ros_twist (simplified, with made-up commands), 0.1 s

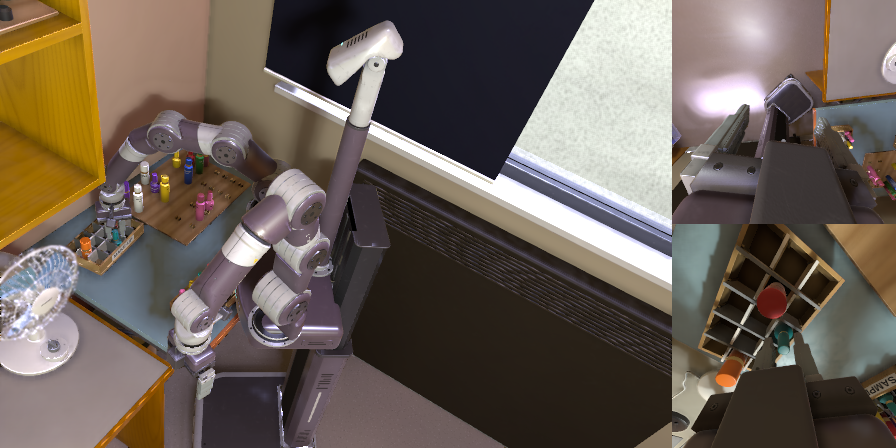R 504 -303 88, 0 -1 -100, -96 -28 0, 28. L 252 332 355, 1 0 -100, 59 -81 0, 94. Base. Camera 247 931 1426, -24 -69 -69, -97 12 21

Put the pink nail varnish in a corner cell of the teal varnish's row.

right_twist: {linear: {x: -0.041, y: -0.033, z: 0.123}, angular: {x: 0.00, y: 0.01, z: 0.09}}
right_gripper: {position: 0.028}
left_twist: {linear: {x: 0.000, y: 0.000, z: 0.000}, angular: {x: 0.00, y: 0.00, z: 0.00}}
left_gripper: {position: 0.094}
cmd_vel: {linear: {x: 0.000, y: 0.000}, angular: {z: 0.00}}
